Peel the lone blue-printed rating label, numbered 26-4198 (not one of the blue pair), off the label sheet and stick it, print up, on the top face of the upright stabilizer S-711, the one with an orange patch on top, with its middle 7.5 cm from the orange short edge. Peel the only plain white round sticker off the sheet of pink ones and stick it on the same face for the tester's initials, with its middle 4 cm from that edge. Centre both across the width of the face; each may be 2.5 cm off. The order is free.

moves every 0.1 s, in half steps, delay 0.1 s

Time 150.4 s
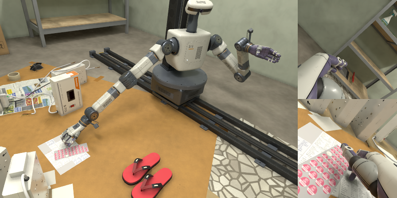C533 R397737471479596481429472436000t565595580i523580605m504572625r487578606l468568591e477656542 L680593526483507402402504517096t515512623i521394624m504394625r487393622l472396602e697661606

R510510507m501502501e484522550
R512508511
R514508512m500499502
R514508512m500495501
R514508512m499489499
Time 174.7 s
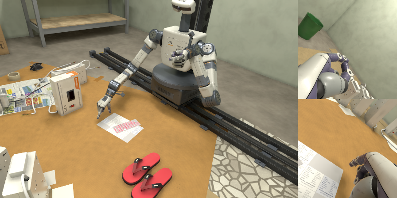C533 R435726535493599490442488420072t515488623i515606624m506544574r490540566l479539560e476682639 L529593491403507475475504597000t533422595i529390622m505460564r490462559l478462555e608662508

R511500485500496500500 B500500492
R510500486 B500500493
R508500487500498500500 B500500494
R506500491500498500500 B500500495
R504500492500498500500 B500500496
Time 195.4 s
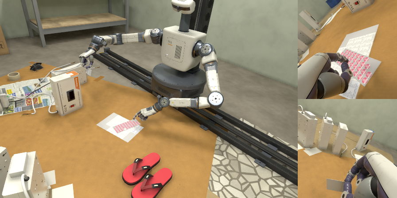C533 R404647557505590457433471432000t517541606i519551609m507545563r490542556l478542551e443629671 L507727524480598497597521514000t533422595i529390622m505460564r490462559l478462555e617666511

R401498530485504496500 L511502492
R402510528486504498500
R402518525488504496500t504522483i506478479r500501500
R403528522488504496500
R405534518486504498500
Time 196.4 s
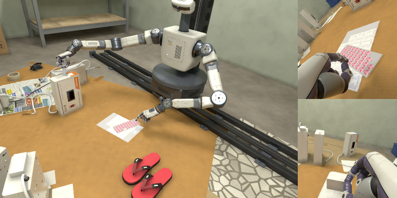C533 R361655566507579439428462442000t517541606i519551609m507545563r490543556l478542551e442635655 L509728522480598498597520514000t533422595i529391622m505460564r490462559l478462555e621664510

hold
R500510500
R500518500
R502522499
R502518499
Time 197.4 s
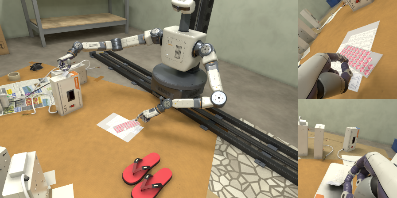C533 R363661568509581443426467441000t517541606i519551609m507545563r490543556l478542551e443636656 L509728522480598498597520514000t533422595i529391622m505460564r490462559l478462555e621664510

R505510507509500491500
R503506505505500494500
hold
hold
hold
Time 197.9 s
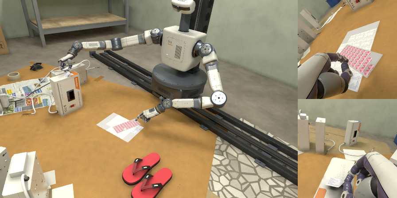C533 R364663569513583446425473440000t517541606i519551609m507545563r490543556l478542551e442635656 L509728522480598498597520514000t533422595i529391622m505460564r490462559l478462555e621664510

R500502500502500499500
R501504502
R501506502503500498500
R501508502505500497500
R501508502
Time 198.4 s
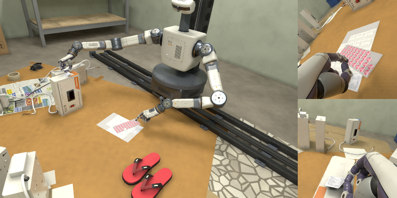C533 R364664569514584448424475439000t517541606i519551609m507545563r490543556l478542551e442635656 L509728522480598498597520514000t533422595i529391622m505460564r490462559l478462555e621664510

R501508502
R501508502
R501508502
R501506502
R500504500
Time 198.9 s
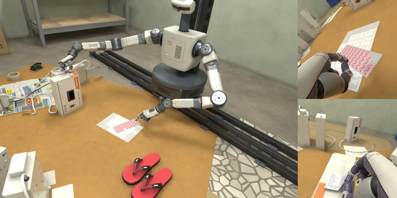C533 R364666570515585449424477439000t517541606i519551609m507545563r490543556l478542551e442635656 L509728522480598498597520514000t533422595i529391622m505460564r490462559l478462555e621664510

Rt505521484i506477478
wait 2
Rt502512493i503487490
R500498500t499500500i500499500
R501498502t500498500i500502501
R504498502t500496500i499504501
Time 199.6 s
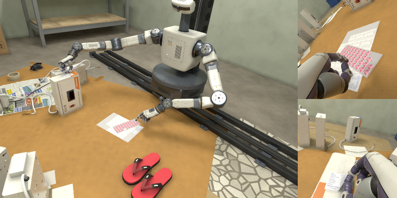C533 R364666570515585449424477439000t517540607i519551609m507545563r490543556l478542551e442636656 L509728522480598498597520514000t533422595i529391622m505460564r490462559l478462555e621664510

R505500504t501489499i499512499m500500502r500499502l500499501
R503498505t501486499i499512498m500499506r500500504l500500503
R503492505t501487499m500498507r500499504l500499504
R502486506t500489499m500499507
R500482503m500500505r500497504l501497504e495486506 L500498500
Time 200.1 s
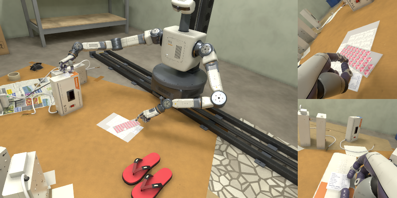C533 R365665570515585449424477439014t518526606i518565608m507544569r490542560l478541555e442636657 L509728522480598498597520514000t533422595i529391622m505460564r490462559l478462555e621664510

R497486495t500504500m500500504r500498504l501498503
Rt500507500r500499504l501499503
R499498498
Rt500503500i500499500r500500502
Rl500500501
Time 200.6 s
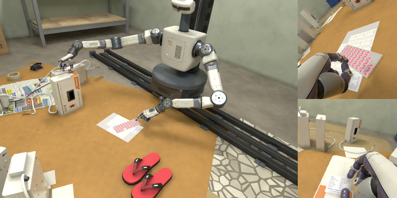C533 R365663570515585449424477439011t518528606i518565608m507543574r490540565l479539559e442634657 L509728522480598498597520514000t533422595i529391622m505460564r490462559l478462555e621664510

hold
R498500494505500504500
R495498482515498514500
R492498471524498520500
R491496470526498523500
R489498471527498525500
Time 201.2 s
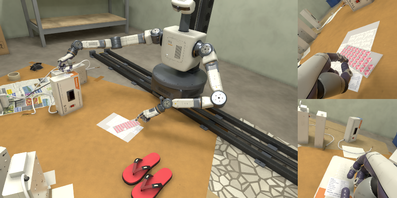C533 R364663567509590457427476436010t518529606i518564608m507543574r490540566l479539560e441632654 L509728522480598498597520514000t533422595i529391622m505460564r490462559l478462555e621664510

R491498470527496525500
R491500470527496525500
R491500470527498525500
R491500477521498519500
hold
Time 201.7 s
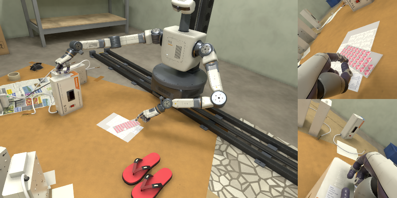C533 R361663561489597479434477429010t518529606i518564608m507543574r490540566l479539560e440627645 L509728522480598498597520514000t533422595i529391622m505460564r490462559l478462555e621664510

R499500498502500503500
hold
hold
hold
R500504500
R500506500
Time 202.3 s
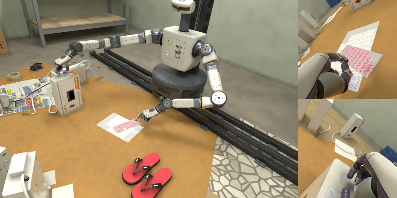C533 R360663559485597483435478427010t518529606i518564608m507543574r490540566l479539560e440627643 L509728522480598498597520514000t533422595i529391622m505460564r490462559l478462555e621664510

R500508500
R500508500
R500508500
R500508500
R500508500
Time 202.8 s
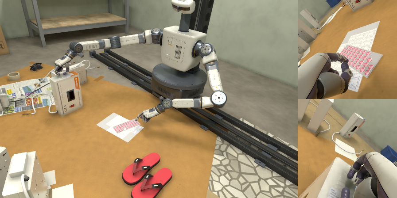C533 R360665559485597483435477427010t518529606i518564608m507543574r490540566l479539560e440628643 L509728522480598498597520514000t533422595i529391622m505460564r490462559l478462555e621664510

R500510500
R500510500
R500508500
R500508500
R500510500
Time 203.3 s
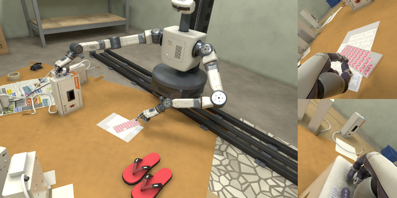C533 R360667559485597483435477427010t518529606i518564608m507543574r490540566l479539560e441628643 L509728522480598498597520514000t533422595i529391622m505460564r490462559l478462555e621664510

R500500500
hold
Rt500500501
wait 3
R500502500
R500504500
R499506498
R499508498
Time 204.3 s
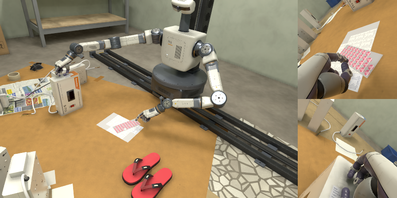C533 R360667559485597483435478427009t518530607i518564608m507543574r490540566l479539560e441629643 L509728522480598498597520514000t533422595i529391622m505460564r490462559l478462555e621664510

R494508495
R484508484
R485506479
R505506489t500500499
R525506504
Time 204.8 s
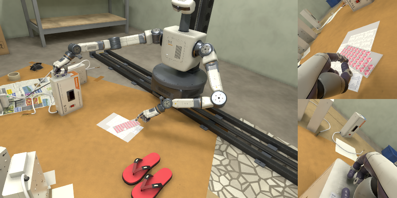C533 R358667556485598483435478427010t517529607i518564608m507543574r490540566l479539560e441628637 L509728522480598498597520514000t533422595i529391622m505460564r490462559l478462555e621664510

R535508515
R527510508
R505512494t501498501
R489512481
R480510475t501498501
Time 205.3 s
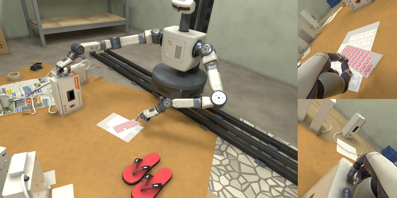C533 R362667557485597483435478427009t517529606i518564608m507543574r490540566l479539560e441629644 L509727522480598498597521514000t533422595i529390622m505460564r490462559l478462555e621664510

R483506483t501499501
R493506505
R504508527
R508510539
R503512532
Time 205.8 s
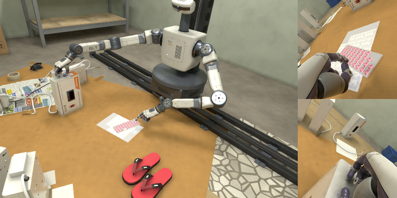C533 R361667557485597483435478427009t518530606i518564608m507543574r490540566l479539560e441629640 L509728522480598498597520514000t533422595i529391622m505460564r490462559l478462555e621664510

R485512513
R472514498
R464512491t498498501
R472508495t498499501
R493506507
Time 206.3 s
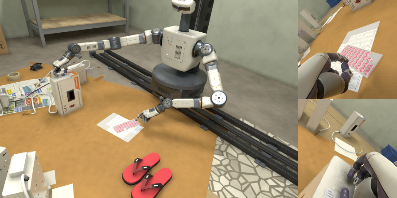C533 R356667559486598483435478427011t519528607i518564608m507543574r490540566l479539560e441628637 L509727522480598498597520514000t533422595i529391622m505460564r490462559l478462555e621664510

R511508519t498500500
R521510527t498500500
R519510523
R513510515
R505510507t500497501
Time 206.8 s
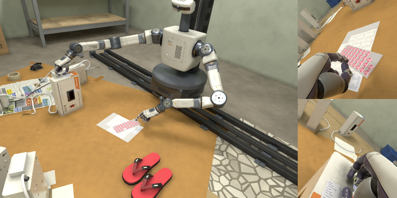C533 R358667563485597483435477428008t516531606i518564608m507543574r490540566l479539560e441629644 L509727522480598498597521514000t533422595i529391622m505460564r490462559l478462555e621664510

hold
hold
R501498502t500493501i499504500
R504486502t499484501i498512500
R514466502t498482501
R523452501t499490499
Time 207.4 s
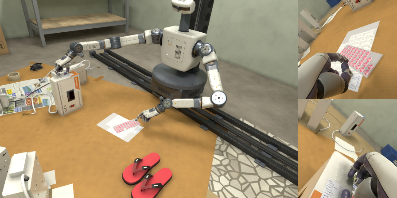C533 R359666563485598484435478427018t516523607i517569608m507543574r490540566l479539560e440629646 L509728522480598498597520514000t533422595i529391622m505460564r490462559l478462555e621664510

R520466501t501500499
Rt501503499
R502500499
hold
hold
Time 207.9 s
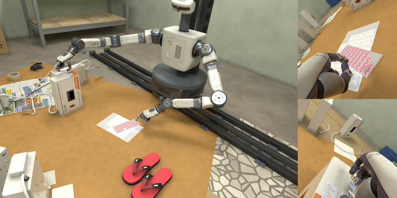C533 R362659563485597483435478427028t516517607i516576608m507543574r490540566l479539560e440627649 L509728522480598498597520514000t533422595i529391622m505460564r490462559l478462555e621664510

hold
Li493497499
Li495482491
Li498484491
Li501488492
Li502490492
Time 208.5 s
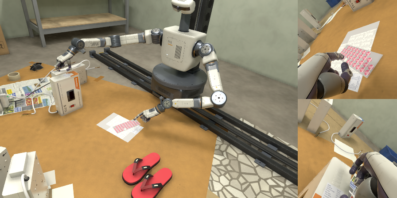C533 R362659563485597483435478427028t516517607i516576608m507543574r490540566l479539560e440627649 L509728522480598498597520514000t533422595i524375614m505460564r490462559l478462555e621664510

Li502488490
Li501488489
Li501490490
hold
hold
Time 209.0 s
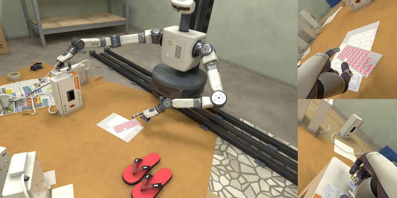C533 R362659563485597483435478427028t516517607i516576608m507543574r490540566l479539560e440627649 L509728522480598498597520514000t533422595i527358599m505460564r490462559l478462555e621664510

R538494481502496499500 L506490481500512493500
R574488460502492499500 L512482462497522485500
R595488450503490498500 L511478446497528482500
R596498452503490498500e500500510 L506484447497528482500
R596504452503488498500 L498488442497528482500
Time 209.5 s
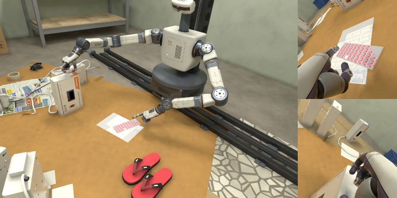C533 R377658556487598484439479424028t516517607i516576608m507543574r490540566l479539560e440628652 L512725515489599498599511499000t533422595i527356597m505460564r490462559l478462555e618653502

R597510454503488498500 L495494440496528481500
R597518454503490498500 L489498439498528480500
R595524455503490498500 L484500443499528481500
R594530456503488498500 L480504448497528482500
R594536456503488498500 L479506449497530482500e437500505
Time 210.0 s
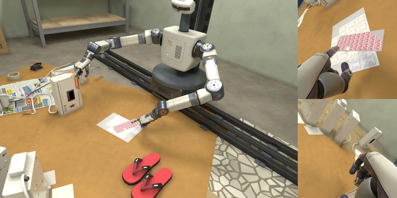C533 R402662544489598486446482418028t516517607i516576608m507543574r490540566l479539560e441630651 L510724500505600497597495474000t533422595i527356597m505460564r490462559l478462555e605638495

R592540457503490498500 L478510447497530482500e432506511
R590544458503490498500 L478508452497526482500
R587548461503490498500e508520473 L485508472498518490500
R586552462503488498500
R586556462503488498500
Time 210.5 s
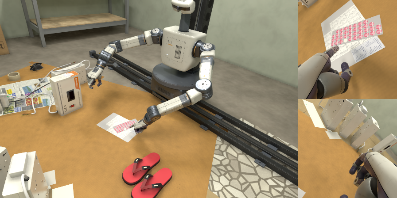C533 R425673534492599488453485413028t516517607i516576608m507543574r490540566l479539560e442636645 L506726489516598493588482455000t533422595i527356597m505460564r490462559l478462555e590640497

R584560463503490498500
R581564465503490498500
R577566463503490498500
R573572465503490498500
R572574466502488499500e525534463
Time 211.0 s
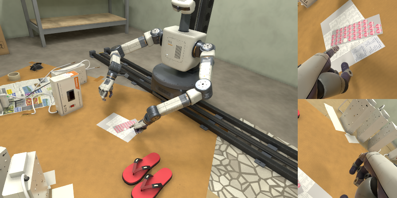C533 R446689525495599490462489408028t516517607i516576608m507543574r490540566l479539560e447645636 L506726489516598492588482455000t533422595i527356597m505460564r490462559l478462555e589640497

R567578467502488499500e526534464
R565582467503490498500e530536462
R561586469503490498500e534540461
R557586470502490499500e538538463
R551592471502490499500
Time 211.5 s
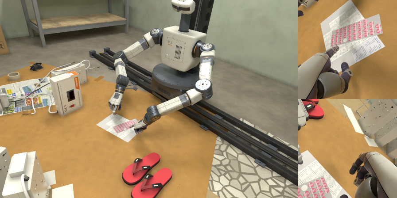C533 R463709517497600493471492405028t516517607i516576608m507543574r490540566l479539560e454654626 L506726489516598492588482455000t533422595i527356597m505460564r490462559l478462555e589640497

R545596473503490498500 L500500500
R538598473503488498500
R530592476502490499500
R517560486
R507524495
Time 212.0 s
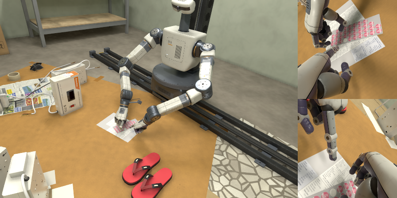C533 R473733510500600495479495402028t516517607i516576608m507543574r490540566l479539560e465663616 L506726489516598492588482455000t533422595i527356597m505460564r490462559l478462555e589640497

hold
hold
hold
R500502500500498500500 L485512510499500496500
R502506499 L469524522498498494500
R502508499 L464530528
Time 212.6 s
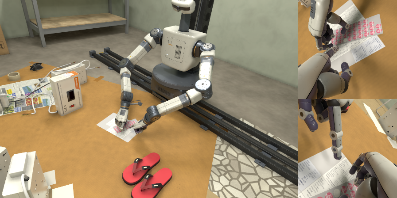C533 R473734510499600495480495402028t516517607i516576608m507543574r490540566l479539560e467664615 L505726489517598492588482455000t533422595i527356597m505460564r490462559l478462555e588640498

R502508499501500502500 L469528522
R500508500 L472526520
R503510500 L474524518
R503510500 L479520515
R503508500 L484520512
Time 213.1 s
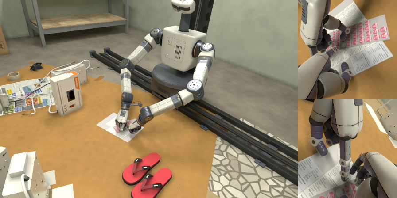C533 R473736510498600495480495402028t516517607i516576608m507543574r490540566l479539560e468665615 L497733495519598492588480456000t533422595i527356597m505460564r490462559l478462555e578645503

R500504500
L497504502
hold
hold
L499500498499500498500
L499502498
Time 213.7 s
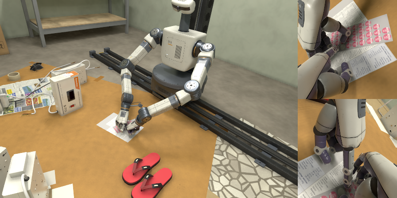C533 R473737510499600495480495402028t516517607i516576608m507543574r490540566l479539560e469665614 L495736497519598492588480456000t533422595i527356597m505460564r490462559l478462555e576647505

L499504498
L500506500
L500506500
L500506500
L500508500
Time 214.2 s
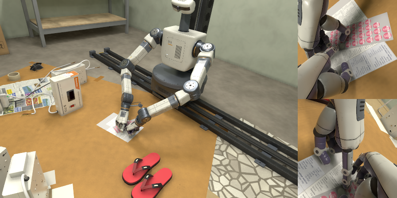C533 R473737510498600495480495402028t516517607i516576608m507543574r490540566l479539560e469665614 L495737497519598491587479456000t533422595i527356597m505460564r490462559l478462555e575647505

L498510501
L500510500i500500499
L501512502i500498496
L501512502i500498496
Li499501500
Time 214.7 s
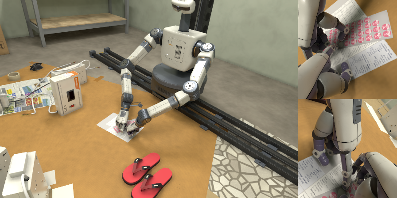C533 R473737510498600495480495402028t516517607i516576608m507543574r490540566l479539560e469665614 L494739496519598492588480456000t533422595i527354593m505460564r490462559l478462555e574648506

L500506500i499505506
Li500506508
L500500500500500500500i500505507
L502502499499500498500i500505507
Li500505507
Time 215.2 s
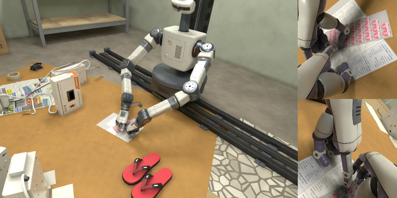C533 R473737510498600495480495402028t516517607i516576608m507543574r490540566l479539560e469665614 L494739497517598492588481456000t533422595i527356595m505460564r490462559l478462555e574649507

Li500505507
Li499507508
Li499505506
L504506499i499501501
R498502501 Li499497496
Li499495493
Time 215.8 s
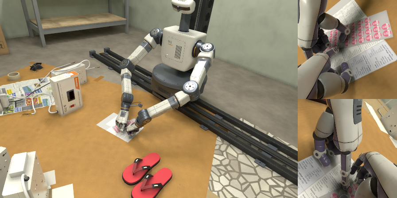C533 R473737510498600495480495402028t516517607i516576608m507543574r490540566l479539560e469665614 L494739497517598492588481456000t533422595i527356597m505460564r490462559l478462555e575649507

R497504502 Li500495493
R497504502 Li500495493
R498506504 Li501496493
R500508503 Li502498496
R500510500 Li501502503
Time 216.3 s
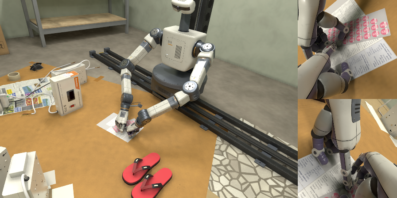C533 R473738510498600495480495402028t516517607i516576608m507543574r490540566l479539560e469665615 L494739497518598492588480456002t533422595i527350588m505460564r490462559l478462555e574649507

R499510498 Li500503505
R502510499
R500510500 Li499502503
R500500500 L500502500
hold
Li500501501
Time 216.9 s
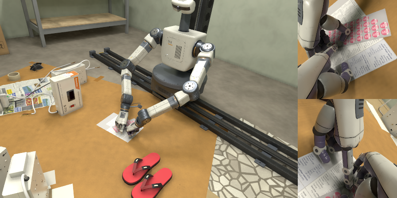C533 R473740510499600495480495402028t516517606i516576608m507543574r490540566l479539560e470666614 L494739497518598492588480456001t533422595i527352592m505460564r490462559l478462555e574649507

Li500501500
Li500499498
Li501496493
L500500500498500497500
R501498502 L500494500493500490500i501495493
R501496502499500498500 L498488501490500483500i501496492
R500498500 L498484501488500479500i500498497
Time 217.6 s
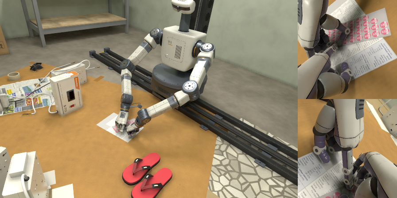C533 R473740510498600495480495402028t516517606i516576608m507543574r490540566l479539560e469666614 L494739496521597490587477457002t533422595i528350589m505460564r490462559l478462555e573648507

L497484500489500481500i499506509
L497484502491500480500i498508511
L498488501492500481500i498511515
Li498513515
Li498513515
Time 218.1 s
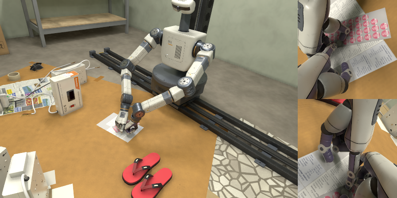C533 R473739510499600495480495402028t516517606i516576608m507543574r490540566l479539560e469666615 L494734497536592482582460459001t533422595i527352591m505460564r490462559l478462555e566643508

Li498513514
Li498513513
L508510497i499511511
Li499509508
Li500506506
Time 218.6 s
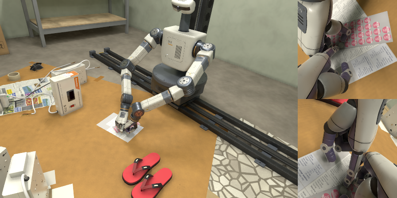C533 R473739510499600495480495402028t516517606i516576608m507543574r490540566l479539560e469666615 L493733497535592482582460459000t533422595i526358598m505460564r490462559l478462555e566643508

Li500505504
Li500504503
Li500503503
R500500497
R502500496 Li499504505
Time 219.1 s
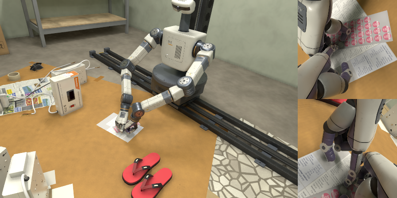C533 R473739510499600495480495402028t516517606i516576608m507543574r490540566l479539560e469666615 L494733496536592482582460459000t533422595i527356596m505460564r490462559l478462555e566643508

R502504496 Li498505506
Li498505507
R500506500
Li498506507
Li498505506
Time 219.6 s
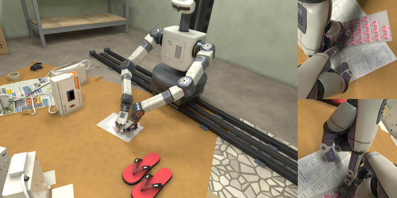C533 R473740510499600495480495402028t516517606i516576608m507543574r490540566l479539560e470666614 L494733496536592482582460459000t533422595i527356596m505460564r490462559l478462555e566643508

Li499500500
Li500496495
Li500495493
Li500495493
L501508502497500495500i501496493
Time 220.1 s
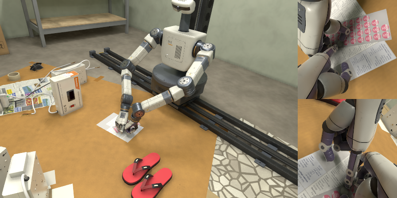C533 R473740510499600495480495402028t516517606i516576608m507543574r490540566l479539560e470666614 L494734496536591482582460459001t533422595i527353593m505460564r490462559l478462555e566643508

R499504498 Li501496494
R499504496t501500500 Li501498497
R499504496 Li501499498
R499504496 Li501502503
R499504496 Li501507510
